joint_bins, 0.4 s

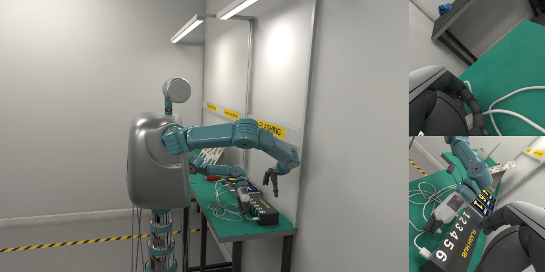R joints -65 136 41 81 165 -53 -95, 488 -231 211, 0 12 -99, 1 99 12, 96, tips 15 -12 123, 21 106 124, 4 106 125. L joints 36 -1 -48 73 -131 67 137, 415 -93 23, -1 -3 -100, -8 100 -3, 0, tips 18 -37 106, 19 -52 108, 6 -44 69. Torso joints 405. Base. Camera -133 -1401 706, 24 95 -19, 97 -24 2

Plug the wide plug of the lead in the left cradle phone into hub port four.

128 128 128 128 128 128 128 255 128 128 128 128 128 128 128 128 128 130 127 128 124 129 127 127 0 128 128 128 128 128 128 128 128 127 128 128 128 128
